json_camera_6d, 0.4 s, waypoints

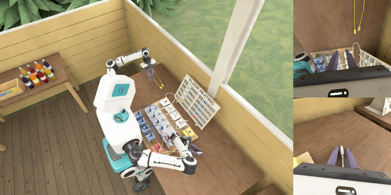R 413 436 1341, 79 53 32, -30 78 -54, 30. L 40 -182 1558, 19 75 64, 88 -42 22, 30. Base. Camera 1383, -8 -59 -80
{"right": {"position": [0.413, 0.436, 1.341], "rotation": [0.538, -0.331, -0.775, -0.302, 0.783, -0.544], "gripper": 0.030}, "left": {"position": [0.040, -0.182, 1.558], "rotation": [-0.429, -0.518, 0.740, 0.882, -0.416, 0.220], "gripper": 0.030}, "base": [0.000, 0.000, 0.000]}

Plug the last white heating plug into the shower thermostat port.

{"right": {"position": [0.413, 0.436, 1.342], "rotation": [0.541, -0.329, -0.774, -0.301, 0.784, -0.544], "gripper": 0.000}, "left": {"position": [0.041, -0.182, 1.558], "rotation": [-0.429, -0.518, 0.740, 0.882, -0.416, 0.220], "gripper": 0.030}, "base": [0.000, 0.000, 0.000]}
